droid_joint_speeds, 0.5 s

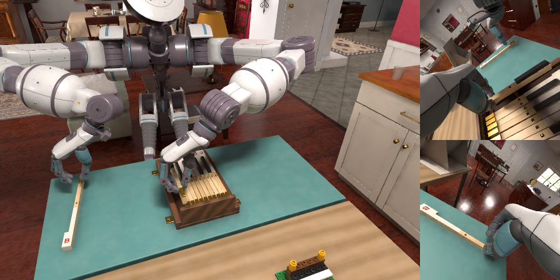R joints 141 50 -110 119 74 -113 149, 663 -299 69, 1 -6 -100, 10 -99 6, 20, tips 21 37 153, 30 78 155, 6 79 155. L joints 138 39 -104 96 114 -45 -34, 786 20 102, 12 -1 -99, -16 99 -3, 7, tips 22 -45 154, 31 -71 156, 6 -72 155. Torso joints 288. Base. Camera 1414 -12 651, -83 16 -54, 18 98 1

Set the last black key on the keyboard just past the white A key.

[0.11, -0.04, -0.15, -0.02, 0.09, 0.07, 0.07, 0.83, 0.000, 0.000, 0.000, 0.000, 0.000, 0.000, 0.000, 0.000, 0.000, 0.01, 0.00, 0.00, 0.00, 0.00, -0.01, 0.00, 1.00, 0.000, 0.000, 0.000, 0.000, 0.000, 0.000, 0.000, 0.000, 0.000, -0.004, 0.000, 0.000, 0.000]
